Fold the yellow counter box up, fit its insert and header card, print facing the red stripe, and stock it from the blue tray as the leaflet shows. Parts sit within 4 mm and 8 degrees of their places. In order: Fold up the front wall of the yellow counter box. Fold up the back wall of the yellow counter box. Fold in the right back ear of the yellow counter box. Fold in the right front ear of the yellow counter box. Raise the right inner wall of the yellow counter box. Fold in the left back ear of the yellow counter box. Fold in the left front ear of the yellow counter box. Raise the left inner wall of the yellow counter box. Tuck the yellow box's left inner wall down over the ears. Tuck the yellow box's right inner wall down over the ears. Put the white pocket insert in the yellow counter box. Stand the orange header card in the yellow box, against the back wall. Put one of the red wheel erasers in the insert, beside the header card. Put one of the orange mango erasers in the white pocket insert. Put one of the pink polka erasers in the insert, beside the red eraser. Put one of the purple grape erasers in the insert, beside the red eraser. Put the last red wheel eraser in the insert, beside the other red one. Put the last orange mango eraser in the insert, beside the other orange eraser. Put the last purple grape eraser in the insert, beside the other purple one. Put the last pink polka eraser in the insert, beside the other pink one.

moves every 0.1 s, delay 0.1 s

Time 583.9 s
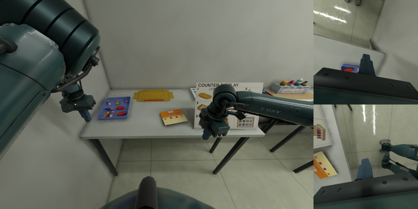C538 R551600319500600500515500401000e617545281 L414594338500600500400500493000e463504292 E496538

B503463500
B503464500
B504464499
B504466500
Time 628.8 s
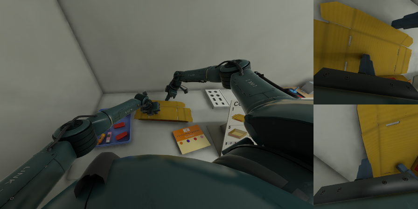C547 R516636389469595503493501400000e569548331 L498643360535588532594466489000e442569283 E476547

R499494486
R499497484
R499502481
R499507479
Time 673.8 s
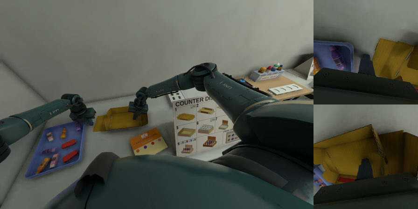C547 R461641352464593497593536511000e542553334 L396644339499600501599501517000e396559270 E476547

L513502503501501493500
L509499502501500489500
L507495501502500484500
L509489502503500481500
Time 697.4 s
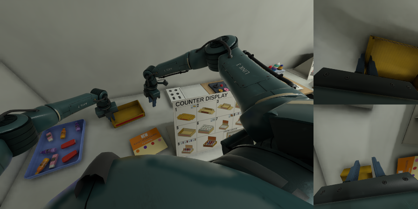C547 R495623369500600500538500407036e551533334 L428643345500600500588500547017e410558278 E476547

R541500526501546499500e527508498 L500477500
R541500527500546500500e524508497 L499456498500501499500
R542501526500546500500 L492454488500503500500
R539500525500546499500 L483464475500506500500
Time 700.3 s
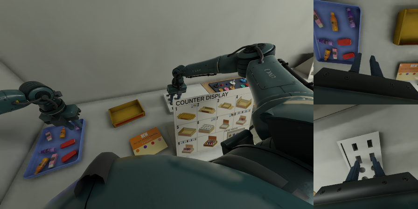C547 R529627378500600501402500479036e575537330 L404610312500600500598500521026e374534247 E476547

hold
R500500500
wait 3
R501499501
hold
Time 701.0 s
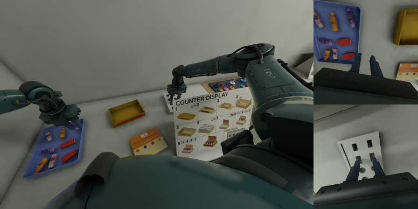C547 R529628378500600500402500480036e574537330 L404610312500600500598500521026e374533247 E476547

hold
hold
R499510500
R499519500
R499518500
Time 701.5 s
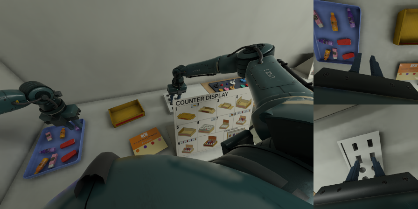C547 R529630378500600500402500480036e573539330 L404610312500600500598500521026e374533247 E476547

R499512500
R500509500
R501509500500500500479
R500505500
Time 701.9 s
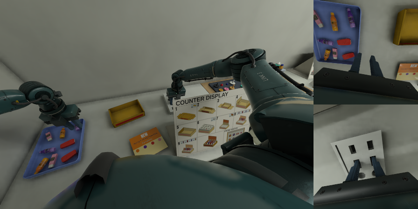C547 R529635378500600500402500480036e572541330 L404610312500600500598500521026e374533247 E476547

hold
hold
R500498500
R500486500
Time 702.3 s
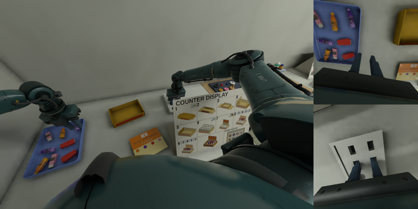C547 R529636378500600500402500480029e572542330 L404610312500600500598500521026e374533247 E476547

R498472500500497500500
R488467498500483501500
R475469494500468501500
R459478489500459500500
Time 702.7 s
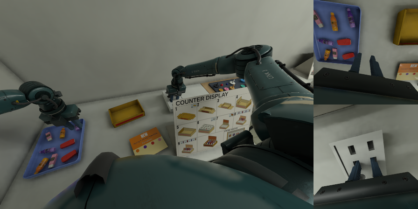C547 R526625377500600500407500464029e573536330 L404610312500600500598500521026e373533247 E476547

R446485486500457500500e468492509
R439492484500458500500
R436494484500461500500
R435497483499463501500
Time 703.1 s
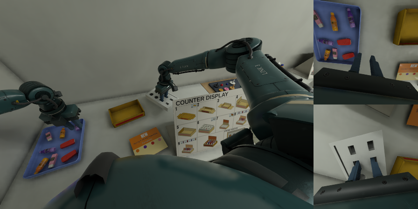C547 R503619371500600500445500416029e557535334 L405610312500600500598500521026e374533247 E476547

R435498484500463501500
R434500483500461501500
R436500484500459501500
R441500485500457501500
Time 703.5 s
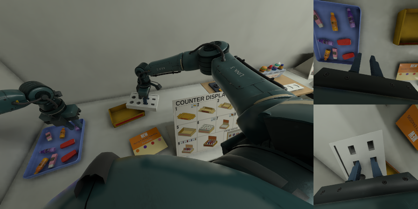C547 R474619364500600500499500400029e535539334 L404610312500600500598500521026e374533247 E476547

R449501487500459501500
R465502491500473501500
R481502495501488500500
R492501498
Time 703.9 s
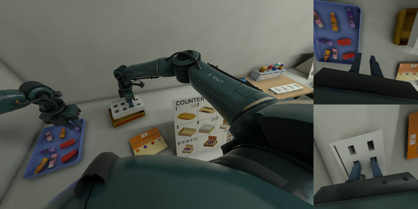C547 R456619360500600500545500411029e520543330 L405610312500600500598500521026e374533247 E476547

hold
hold
hold
R501498502510501500500
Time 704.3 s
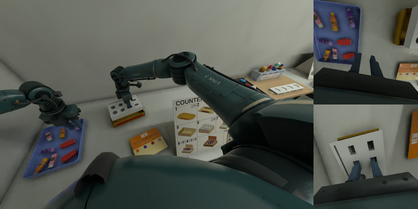C547 R454619359500600500546500411029e520543329 L404610312500600500598500521026e374533247 E476547

R502497503518502500500e507479504
R501500501514501500500
R500506500
R500510500
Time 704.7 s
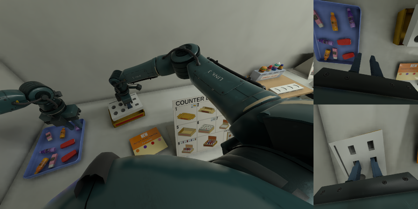C547 R455620360501598518545516412029e521538330 L404610312500600500598500521026e374534247 E476547

R500510499
R497506494
R494504488500500501500
R496507490497499504500
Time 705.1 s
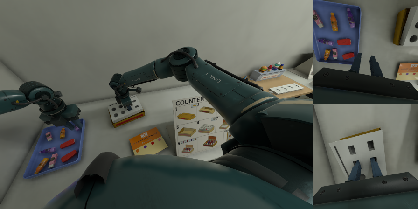C547 R454623358500598518545516412029e520540330 L404610312500600500598500521026e373534247 E476547

R501512496494499506500
R502513500491500503500
R500510502490500498500
R498508502491500496500
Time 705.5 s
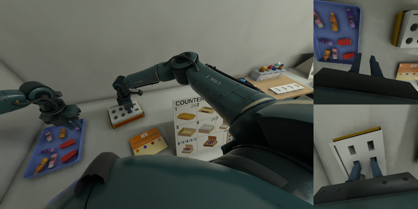C547 R454628357497600506545507411029e520545329 L404610312500600500598500521026e373534247 E476547

R499507502494500497500
R500504501497500498500
hold
hold
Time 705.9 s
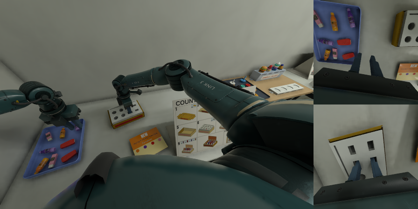C547 R453630357500600500545500411029e517548328 L404610312500600500598500521026e373534247 E476547

hold
hold
R500509500
R500518500
R500518500
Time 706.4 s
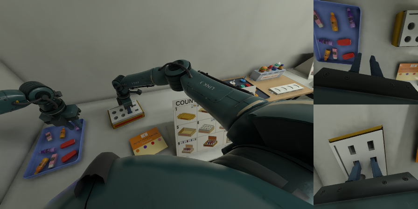C547 R453631358500600500545500411029e517549327 L404610312500600500598500521026e374534247 E476547

R500511501500500500514
R500505501500500500508
hold
R500500500
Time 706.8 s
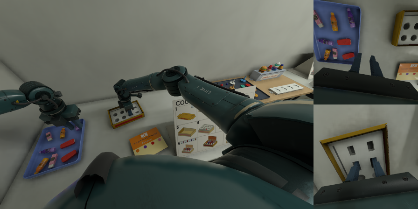C547 R453637358500600500545500411037e515553326 L404610312500600500598500521026e374534247 E476547

R500497499
R500484500
R500470500500497500500 L498500500500499500518
R500461495502485499500 L488502499500497500500
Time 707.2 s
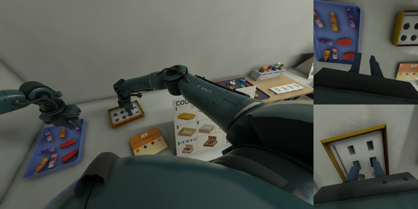C547 R453632357500600500546500411037e517549327 L404610312500600500598500522026e374534247 E476547

R499461487503471497464 L477504499500496500500
R498468478504462495500 L471505499500495500500
R497478470504457493500 L472504499500494500500
R496486463503455492500e494481497 L482502499
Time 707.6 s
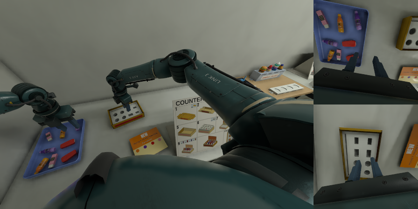C547 R453617351504600507579501439020e519538329 L395612312500600500596500528044e372535243 E476547

R495489456503455491500e487481494
R494493452502456490500
R494495450501456489500
R494497451500456489500
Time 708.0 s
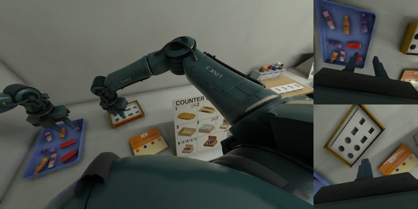C547 R450613332511598516599489501000e512531326 L392612311500600500595500530044e371535242 E476547

R495498453500456488500
R495499459499457486500
R496500465499459486500
R497502472499467488500
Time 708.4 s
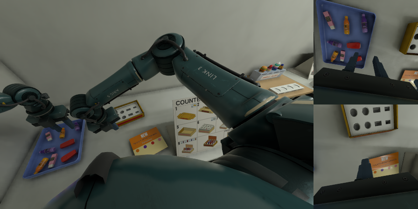C547 R448612313516596525575472560000e502529320 L392612311500600500595500530044e371535243 E476547

R498503479499478492500
R499502488499489495500
R499501496
R500500500500500500500
